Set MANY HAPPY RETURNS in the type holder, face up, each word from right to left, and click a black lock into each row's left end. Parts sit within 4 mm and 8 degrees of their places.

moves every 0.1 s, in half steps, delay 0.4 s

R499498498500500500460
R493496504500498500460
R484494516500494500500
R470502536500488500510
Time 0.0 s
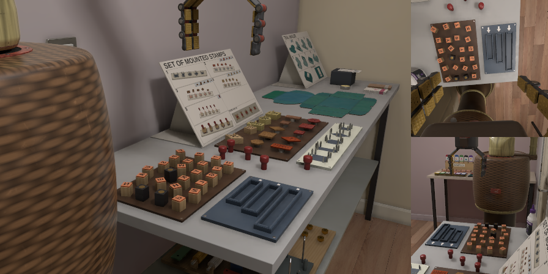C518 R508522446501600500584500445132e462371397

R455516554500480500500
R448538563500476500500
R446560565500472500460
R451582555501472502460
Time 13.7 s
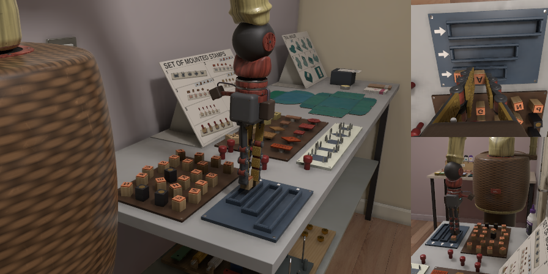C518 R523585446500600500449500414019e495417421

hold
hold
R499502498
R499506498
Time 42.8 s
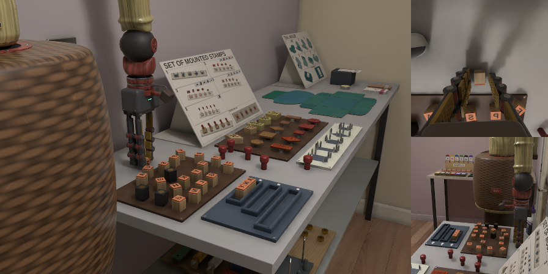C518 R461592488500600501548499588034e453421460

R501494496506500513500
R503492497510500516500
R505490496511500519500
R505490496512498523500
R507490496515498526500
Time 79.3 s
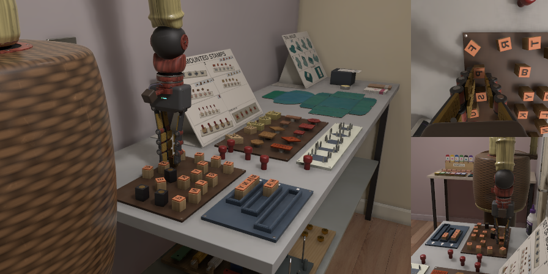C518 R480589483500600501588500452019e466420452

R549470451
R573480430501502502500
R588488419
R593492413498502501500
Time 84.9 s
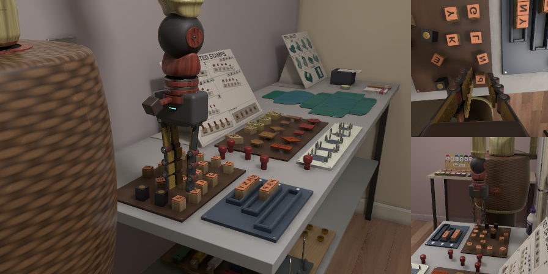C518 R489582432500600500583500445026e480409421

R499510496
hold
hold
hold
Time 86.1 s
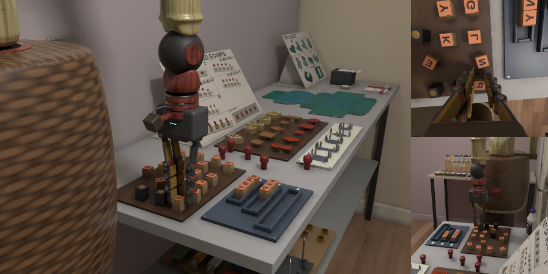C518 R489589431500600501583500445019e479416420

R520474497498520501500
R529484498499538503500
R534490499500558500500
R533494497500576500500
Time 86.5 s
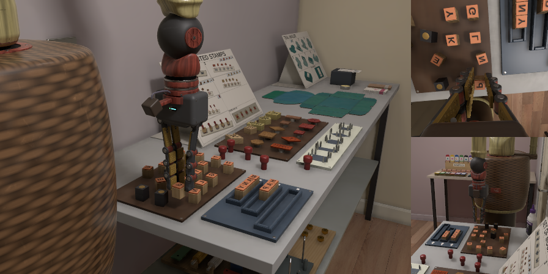C518 R490581431501600501583500444020e479409419

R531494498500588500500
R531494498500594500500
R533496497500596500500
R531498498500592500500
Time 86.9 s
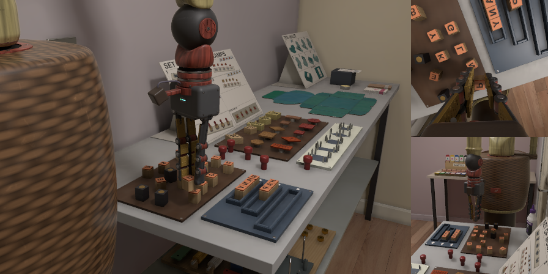C518 R496578432500600501560500420020e484406420

R529498498500586500500
R520498497500566500500
R509498497500540500500
R505498496500524500500
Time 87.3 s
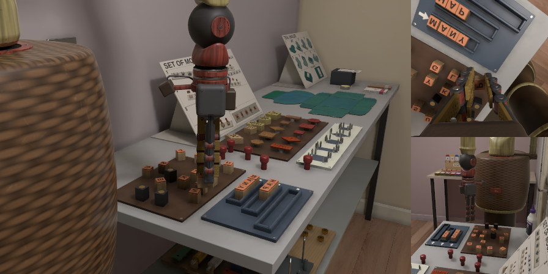C518 R503578432500600501496501400019e492405421

R503498497499522498500
R503500497500522500500
R503500497500522500500
R505500496500522500500
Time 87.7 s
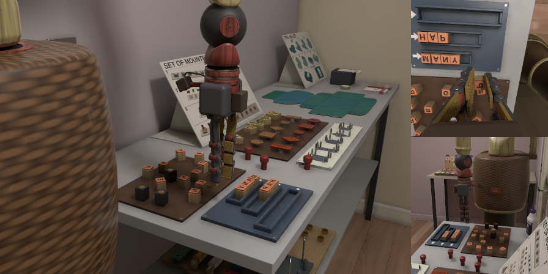C518 R508577432500600501455501411019e497404422

R502500495500522500500
R504500494500522500500
R507500496500532500500
R511500494499542498500
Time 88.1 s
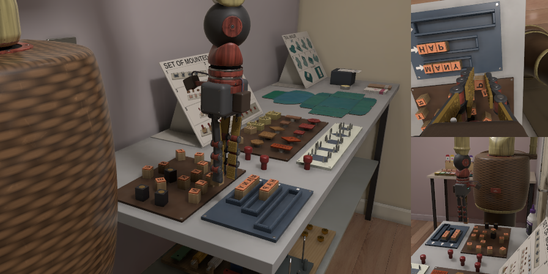C518 R510577432500600501441501419019e499404422

R513500495497546499500
R513500495498550501500
R520500497498568501500
R527500497496586501500
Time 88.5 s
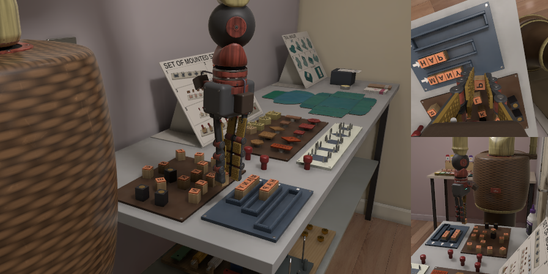C518 R512578432500600501426501433019e500404422

R531502498496594499500
R533502497496600499500
R537504498497600499500
R538504500499584498500
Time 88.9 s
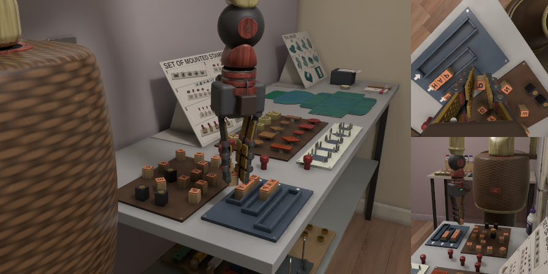C518 R516578431500600502404501471019e502405420

R529508498499552498500
R525512498500530500500
R515522499500514500500
R503526501
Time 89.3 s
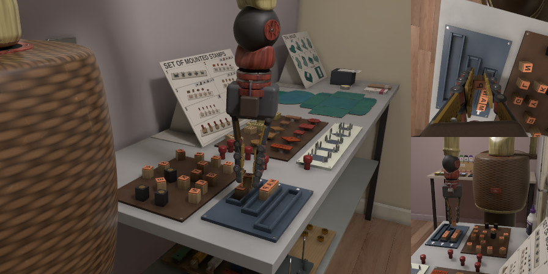C518 R523579431500600500406500533019e505407418

R496516501
R496504499501500497500
hold
hold
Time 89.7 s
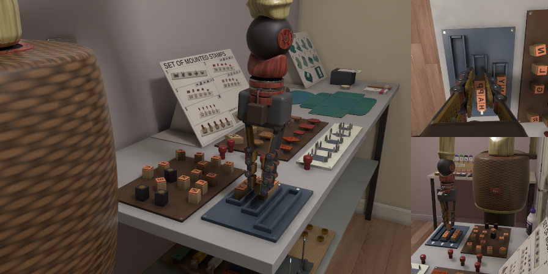C518 R528583431500600500414500551019e508411417

hold
hold
R498496501
R496496501
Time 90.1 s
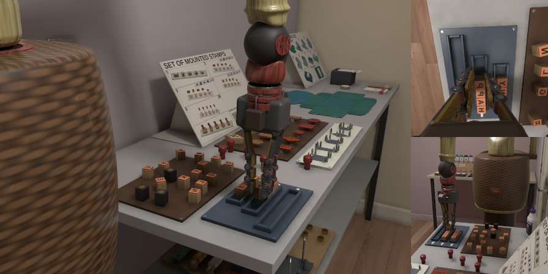C518 R528585431501600500414500551019e509413418

hold
hold
hold
R501502502
R502508506
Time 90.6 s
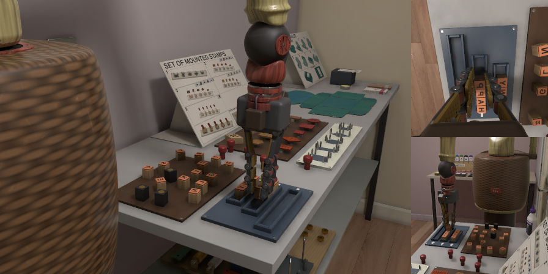C518 R528585431501600500414500551019e509413418

R502510506
R501510504
R499508503
R498508501500500500500
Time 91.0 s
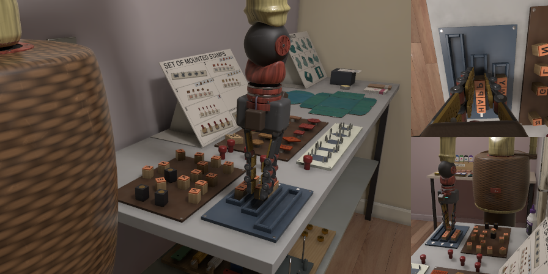C518 R528586432501600500414500551019e509413419

hold
hold
R500496500
hold
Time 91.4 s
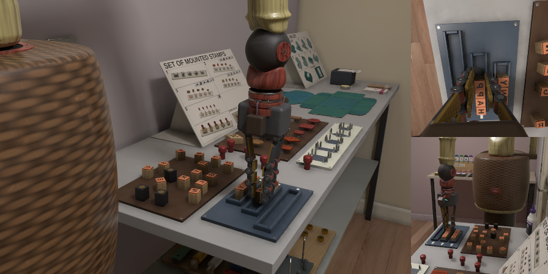C518 R529588433500600500414500551019e510416420

R498498501500500500510
R498496501500500500507
hold
hold
R497498499
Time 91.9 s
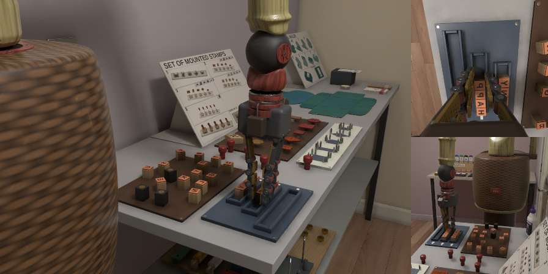C518 R529589433500600500414500551019e510417420

hold
R497494499
R497476499
R496460501
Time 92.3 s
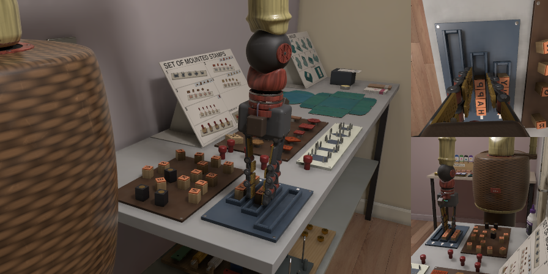C518 R529589433500600500414500551026e510417420

R487460506500490500500
R475472515500478500500
R469482521500460500500
R469488526500440500500
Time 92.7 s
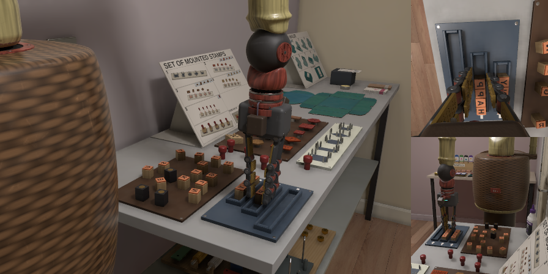C518 R529587433500600500414500551026e510415420

R468492524500422500500
R468492524501410502500
R468492524501404502500
R468492524502402499500
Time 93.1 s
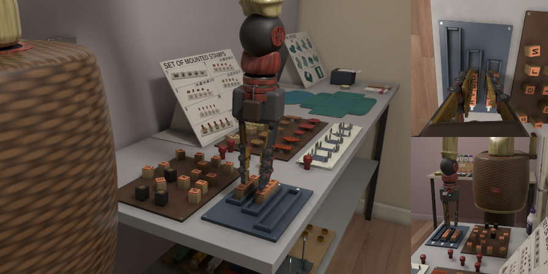C518 R525581436501600500407500537026e505410421

R467494522502402499500
R468494524500402500500
R471496525500402500500
R471496525500402500500
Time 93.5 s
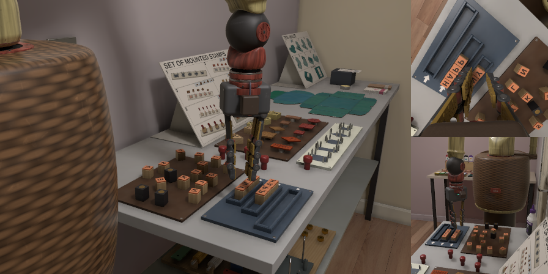C518 R519580442500600500403500476026e501409425

R468496524501402502500
R468496524501402502500
R469498521500402500500
R470498523502402499500
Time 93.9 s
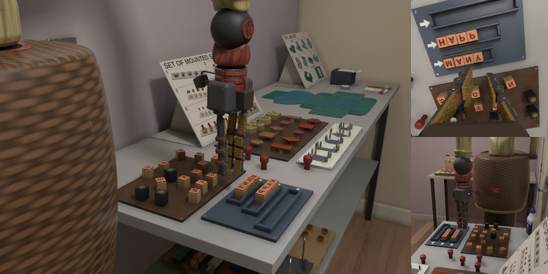C518 R512580447501600500443501418026e495408430

R468498524503402501500
R470498523500404500500
R470500523500414500500
R472502522500430500500
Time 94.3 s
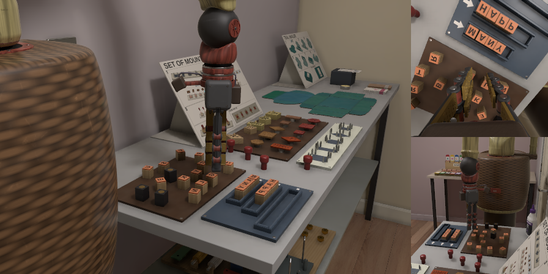C518 R507580452500600500502500400026e490408435

R473506520500452500500
R478508516500470500500
R487504506501486502500
R496500499
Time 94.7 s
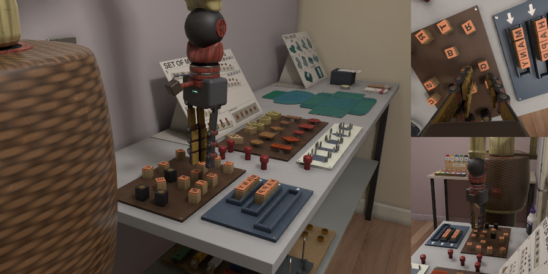C518 R499580458501600500571500430026e485408439

R501496497502500499500
hold
hold
R499510498
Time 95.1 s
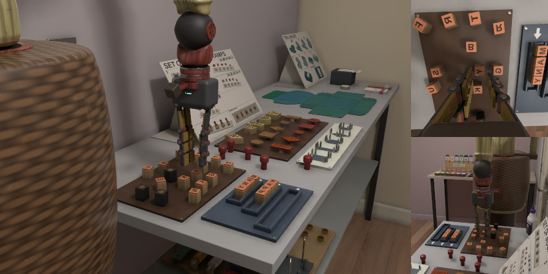C518 R495582461500600500587500450026e482410442

R499524498500498500500
R499530498
R502524499500500500485
R501516497
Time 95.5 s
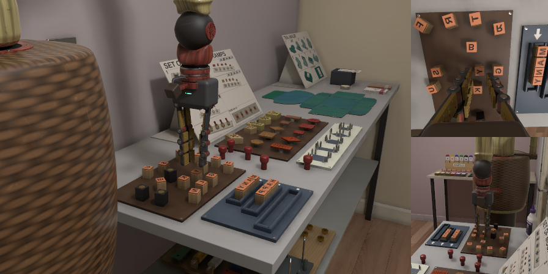C518 R495582461501600501587500451026e482410442

R501508497
R499502498
hold
hold
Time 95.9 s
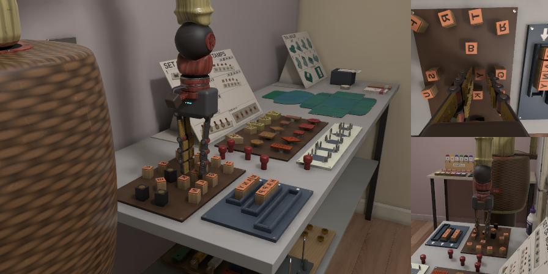C518 R495588462500600500587500451026e483415445

R501498497
hold
hold
R501486497
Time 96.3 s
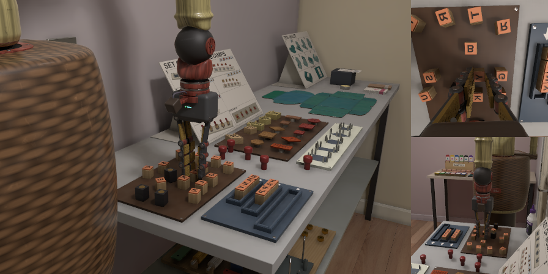C518 R495589462501600500587500451020e483417445

R501474497
R499458498
R502452495
R516456478
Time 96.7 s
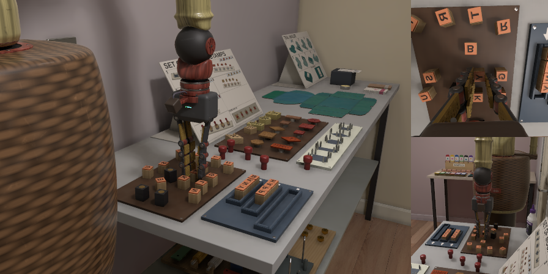C518 R495589462501600500587500451020e484417445

R534470459
R555480439501502502500
R568488426
R572494420500502500500
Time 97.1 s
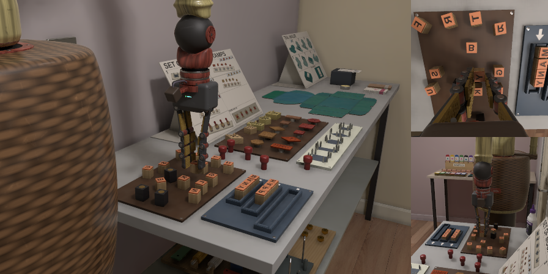C518 R495582461501600501587500451019e482410442

R569498419
R568502422
R566506427498502501500
R553514439
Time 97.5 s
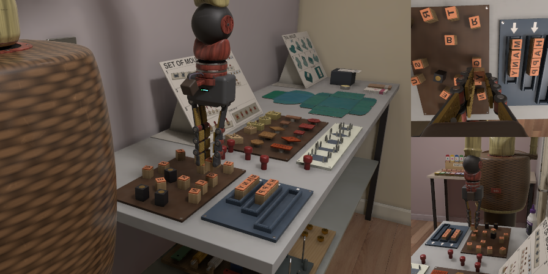C518 R505578450500600501587501450019e491406432

R539520453
R519526475499500498500
R504526492
R496518499
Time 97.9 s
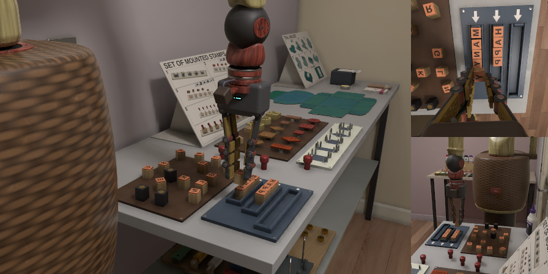C518 R520578434499600501586501449019e503407420

R496504501
hold
hold
R497502499
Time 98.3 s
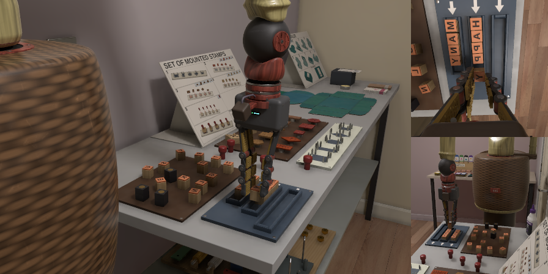C518 R526584428499600500586501449019e509412416

R497508499
R497510499
R497510499
R497508499
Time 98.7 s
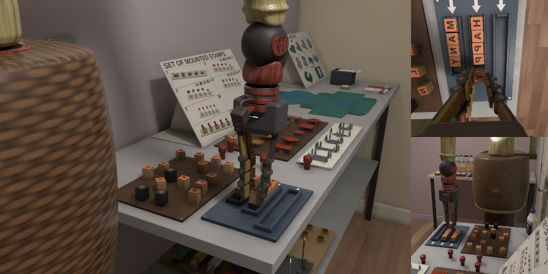C518 R526585428500600500586500449019e509413416

R497508499
hold
hold
hold
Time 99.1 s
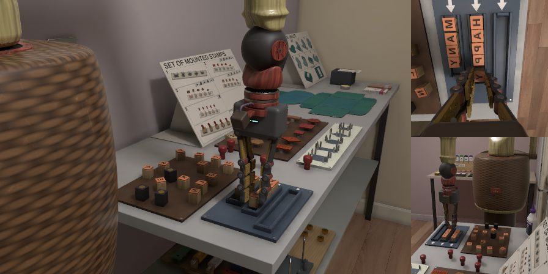C518 R526587428500600500586500449019e510415417

R497498499500500500510
R497498499500500500507
hold
hold
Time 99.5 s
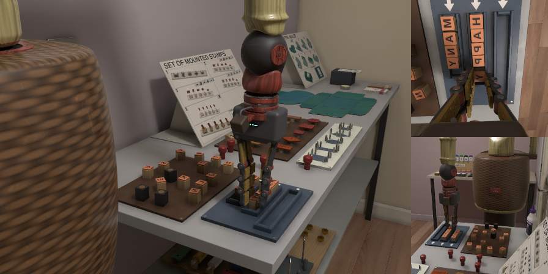C518 R526589428500600500586500449019e511416417

hold
hold
R497484499
R497466499
R495456516501512497500
